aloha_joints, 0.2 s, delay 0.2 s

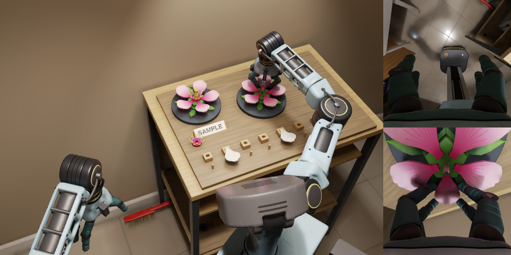R joints -37 95 43 68 -101 86 137, 420 -689 72, 12 -27 -96, 91 41 0, 36, tips 19 -26 131, 19 26 130, -19 27 131, -19 -26 131. L joints 115 35 -86 98 -66 104 -23, 426 108 188, 0 0 -100, 0 -100 0, 112, tips 19 66 131, 19 -66 131, -19 -66 131, -19 66 131. Torso joints 571. Base. Camera -63 353 1132, 40 -51 -76, -79 -61 -1
[2.009, 0.606, -1.505, 1.719, -1.159, 1.820, -0.394, 1.00, 0.019, 0.066, 0.131, 0.019, -0.066, 0.131, -0.019, -0.066, 0.131, -0.019, 0.066, 0.131, -0.639, 1.663, 0.757, 1.190, -1.764, 1.497, 2.391, 0.32, 0.019, -0.026, 0.131, 0.019, 0.026, 0.130, -0.019, 0.027, 0.131, -0.019, -0.026, 0.131, 0.571, 0.000, 0.000, 0.000]

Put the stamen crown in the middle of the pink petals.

[2.009, 0.606, -1.505, 1.719, -1.159, 1.820, -0.394, 1.00, 0.019, 0.066, 0.131, 0.019, -0.066, 0.131, -0.019, -0.066, 0.131, -0.019, 0.066, 0.131, -0.579, 1.677, 0.782, 1.187, -1.759, 1.571, 2.299, 0.37, 0.019, -0.029, 0.131, 0.019, 0.029, 0.130, -0.019, 0.029, 0.131, -0.019, -0.029, 0.131, 0.571, 0.000, 0.000, 0.000]
